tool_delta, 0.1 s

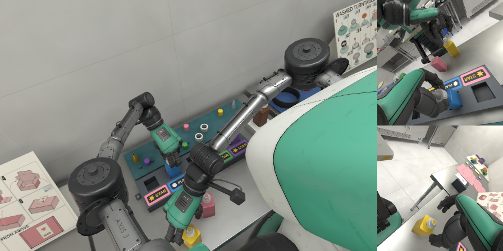R -61 632 198, 0 100 0, -68 0 -73, 62, tips 15 8 124, 24 85 125, 6 85 125, -10 40 66, -21 39 59. L -130 656 430, 1 100 0, -67 1 74, 25, tips 19 -27 124, 25 -66 125, 7 -69 125, -10 -43 56, -22 -41 51. Base. Camera 776, -7 74 66, 100 10 0

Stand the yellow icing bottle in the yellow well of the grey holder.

R499500506500500500499t500500500i500500500m500501501r500500500l500500500 L498501500499500501484t491487496i499504499m500508497r500500500l501501501 B500500500
